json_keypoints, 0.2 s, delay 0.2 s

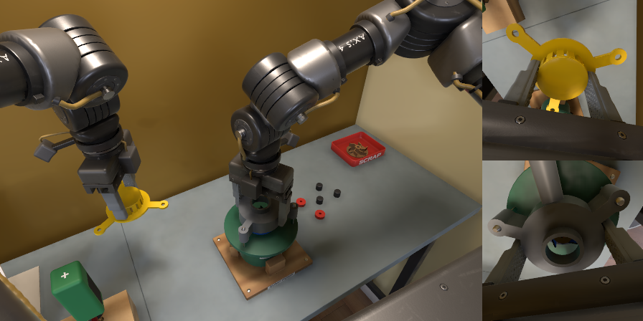R 438 45 951, 0 0 -100, -83 -56 0, 87. L 516 282 1020, 0 0 -100, 90 -43 0, 55. Camera 70 231 1432, 71 -29 -65, -41 -91 -4
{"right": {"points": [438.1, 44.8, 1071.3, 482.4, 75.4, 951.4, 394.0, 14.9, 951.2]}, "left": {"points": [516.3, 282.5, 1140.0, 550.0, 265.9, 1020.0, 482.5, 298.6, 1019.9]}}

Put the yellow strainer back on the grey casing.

{"right": {"points": [437.8, 44.9, 1046.1, 477.9, 72.6, 926.1, 397.6, 17.7, 926.0]}, "left": {"points": [516.6, 282.2, 1140.0, 546.0, 267.9, 1020.0, 487.1, 296.3, 1019.9]}}
